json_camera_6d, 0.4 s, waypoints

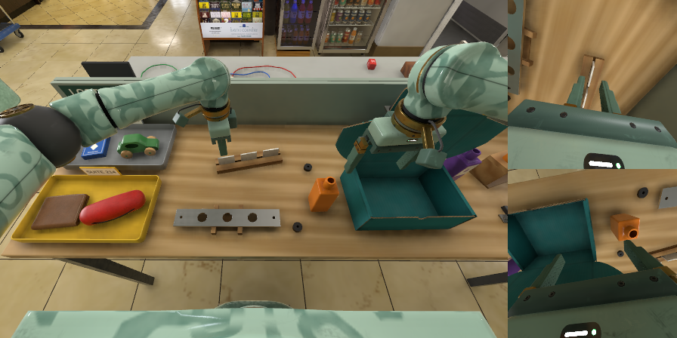R 266 -9 460, 0 56 83, -100 7 -5, 110. L -89 -64 601, 0 58 82, -21 -80 56, 28. Base. Head 0 55. Camera 1350, 0 -57 -82
{"right": {"position": [0.266, -0.009, 0.460], "rotation": [0.089, 0.824, -0.559, -0.996, 0.073, -0.050], "gripper": 0.110}, "left": {"position": [-0.089, -0.064, 0.601], "rotation": [-0.977, 0.174, -0.125, -0.214, -0.798, 0.563], "gripper": 0.028}, "base": [0.000, 0.000, 0.000], "head": [0.001, 0.961]}

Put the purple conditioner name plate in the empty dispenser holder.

{"right": {"position": [0.266, -0.009, 0.460], "rotation": [0.089, 0.824, -0.559, -0.996, 0.074, -0.050], "gripper": 0.110}, "left": {"position": [-0.084, -0.039, 0.635], "rotation": [-0.979, 0.167, -0.120, -0.205, -0.799, 0.565], "gripper": 0.028}, "base": [0.000, 0.000, 0.000], "head": [0.002, 0.961]}
